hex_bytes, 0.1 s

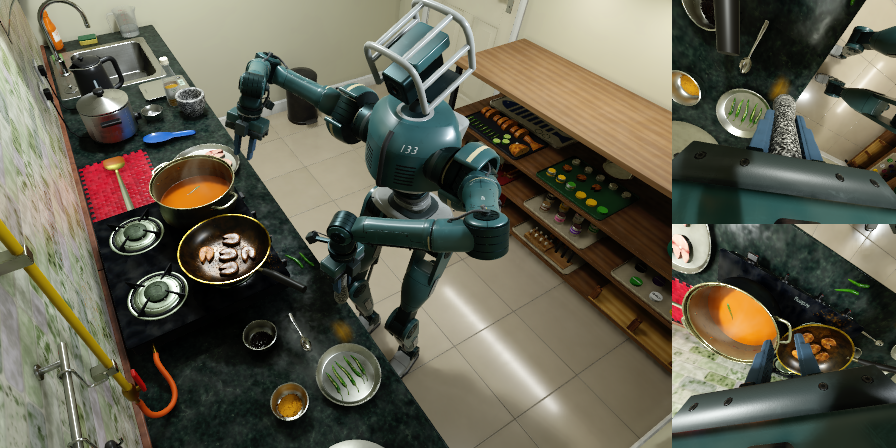R -265 786 1035, -24 96 -12, 92 19 -35, 30. L 20 923 671, 0 100 0, 67 0 74, 28. Base. Camera 1992, 0 72 69, 100 0 0

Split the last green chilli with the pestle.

800800800800800800BA690B8168037F87FF8BBD4F800800800
